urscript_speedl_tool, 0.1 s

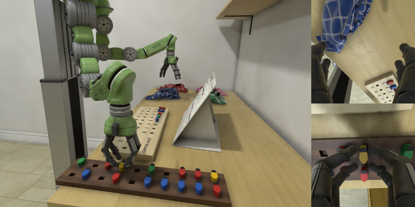R -99 330 533, 0 100 1, 98 0 -17, 19, tips 19 -17 146, 18 17 147, -18 18 147, -18 -18 146. L 107 190 1431, 0 100 0, 73 0 -68, 126, tips 18 74 147, 18 -74 147, -18 -74 147, -18 74 147. Base. Camera 379, 0 27 96, 100 -1 0

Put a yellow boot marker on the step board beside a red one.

speedl(in_tool([-0.002, -0.002, 0.014, 0.00, 0.00, 0.00]), a=5) # right
rq_move(222) # right
set_thumb([0.000, 0.017, 0.000]) # right
set_index([0.000, -0.028, 0.000]) # right
set_middle([0.000, -0.031, 0.000]) # right
set_ring([0.000, 0.031, 0.000]) # right
speedl(in_tool([0.000, 0.000, 0.000, 0.00, 0.00, 0.00]), a=5) # left
rq_move(0) # left
set_thumb([0.000, 0.000, 0.000]) # left
set_index([0.000, 0.000, 0.000]) # left
set_middle([0.000, 0.000, 0.000]) # left
set_ring([0.000, 0.000, 0.000]) # left
set_base([0.000, 0.000, 0.00])
